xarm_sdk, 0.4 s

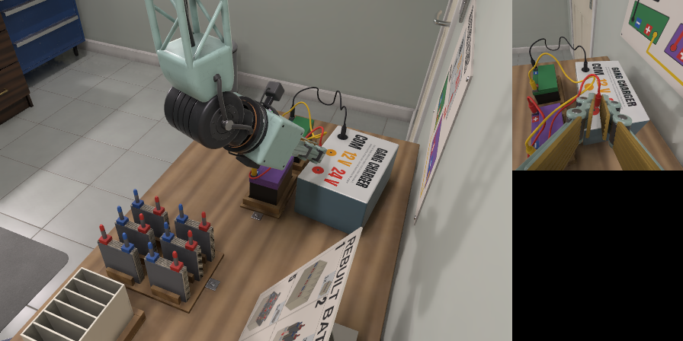R 547 -636 186, 72 -33 -61, -41 -91 0, 11. Base. Camera -142 -784 715, 71 28 -64, 38 -92 2
arm.set_servo_cartesian([547.1, -635.9, 185.9, -180.0, -52.3, -24.4])
arm.set_gripper_position(51)
base.move(0.0, 0.0, 0.0)

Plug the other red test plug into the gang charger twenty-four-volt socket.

arm.set_servo_cartesian([558.3, -636.4, 170.7, -180.0, -51.8, -24.4])
arm.set_gripper_position(1)
base.move(-0.1, 0.0, 0.0)
